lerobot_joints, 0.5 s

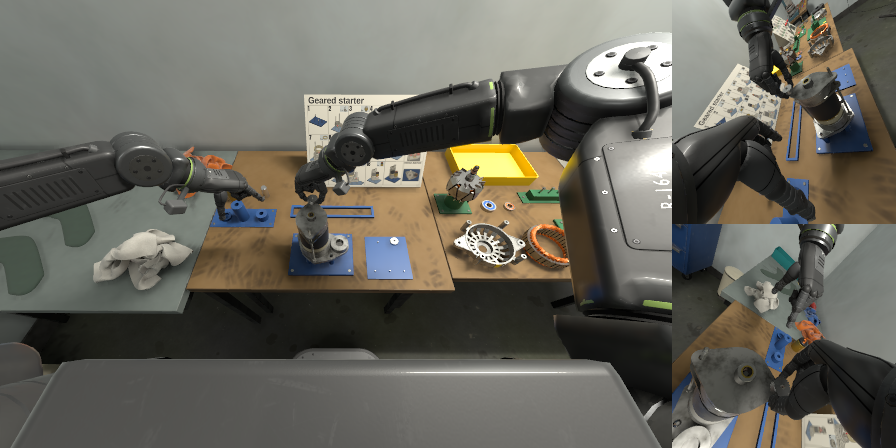R joints 106 19 -118 100 101 -30 1, 477 58 208, 0 -2 -100, 28 96 -1, 11, tips 12 23 104, 13 56 105, 5 36 60, -8 34 54, -18 33 49. L joints 105 73 -113 121 95 -43 -11, 447 218 216, 0 0 -100, -57 82 1, 59, tips 13 9 104, 13 -87 104, 5 -37 62, -8 -34 55, -18 -33 50. Torso joints 749. Base. Head 0 56. Camera 125 1 627, 56 0 -83, 0 -100 0
{"right_j1.pos": 106.5, "right_j2.pos": 19.3, "right_j3.pos": -117.9, "right_j4.pos": 100.3, "right_j5.pos": 101.1, "right_j6.pos": -29.7, "right_j7.pos": 1.2, "right_grip.pos": 13, "right_thumb_x.pos": 12.0, "right_thumb_y.pos": 23.1, "right_thumb_z.pos": 104.1, "right_index_x.pos": 13.4, "right_index_y.pos": 56.5, "right_index_z.pos": 104.9, "right_middle_x.pos": 4.9, "right_middle_y.pos": 36.5, "right_middle_z.pos": 60.0, "right_ring_x.pos": -7.9, "right_ring_y.pos": 33.5, "right_ring_z.pos": 53.8, "right_little_x.pos": -17.9, "right_little_y.pos": 32.6, "right_little_z.pos": 48.5, "left_j1.pos": 104.5, "left_j2.pos": 72.9, "left_j3.pos": -113.3, "left_j4.pos": 121.2, "left_j5.pos": 95.3, "left_j6.pos": -43.4, "left_j7.pos": -11.1, "left_grip.pos": 73, "left_thumb_x.pos": 12.8, "left_thumb_y.pos": 9.1, "left_thumb_z.pos": 103.7, "left_index_x.pos": 12.8, "left_index_y.pos": -87.3, "left_index_z.pos": 104.4, "left_middle_x.pos": 5.5, "left_middle_y.pos": -36.9, "left_middle_z.pos": 62.0, "left_ring_x.pos": -8.5, "left_ring_y.pos": -34.3, "left_ring_z.pos": 54.9, "left_little_x.pos": -18.0, "left_little_y.pos": -32.7, "left_little_z.pos": 49.9, "t1.pos": 748.7, "forward.pos": 0.0, "left.pos": 0.0, "turn_left.pos": 0.0, "pan.pos": 0.0, "tilt.pos": 56.1}

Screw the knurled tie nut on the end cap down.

{"right_j1.pos": 108.8, "right_j2.pos": 13.2, "right_j3.pos": -117.0, "right_j4.pos": 110.2, "right_j5.pos": 58.9, "right_j6.pos": -55.0, "right_j7.pos": 88.8, "right_grip.pos": 0, "right_thumb_x.pos": 14.0, "right_thumb_y.pos": 36.3, "right_thumb_z.pos": 100.7, "right_index_x.pos": 14.7, "right_index_y.pos": 45.3, "right_index_z.pos": 101.6, "right_middle_x.pos": 4.9, "right_middle_y.pos": 36.4, "right_middle_z.pos": 55.7, "right_ring_x.pos": -7.9, "right_ring_y.pos": 33.5, "right_ring_z.pos": 51.1, "right_little_x.pos": -17.0, "right_little_y.pos": 32.6, "right_little_z.pos": 46.0, "left_j1.pos": 104.6, "left_j2.pos": 72.9, "left_j3.pos": -113.3, "left_j4.pos": 121.3, "left_j5.pos": 95.3, "left_j6.pos": -43.5, "left_j7.pos": -10.9, "left_grip.pos": 72, "left_thumb_x.pos": 12.8, "left_thumb_y.pos": 9.0, "left_thumb_z.pos": 104.1, "left_index_x.pos": 12.8, "left_index_y.pos": -87.6, "left_index_z.pos": 104.4, "left_middle_x.pos": 5.5, "left_middle_y.pos": -36.1, "left_middle_z.pos": 61.4, "left_ring_x.pos": -8.5, "left_ring_y.pos": -34.3, "left_ring_z.pos": 55.1, "left_little_x.pos": -17.9, "left_little_y.pos": -32.7, "left_little_z.pos": 49.5, "t1.pos": 748.0, "forward.pos": 0.1, "left.pos": 0.1, "turn_left.pos": 0.0, "pan.pos": 0.1, "tilt.pos": 55.9}
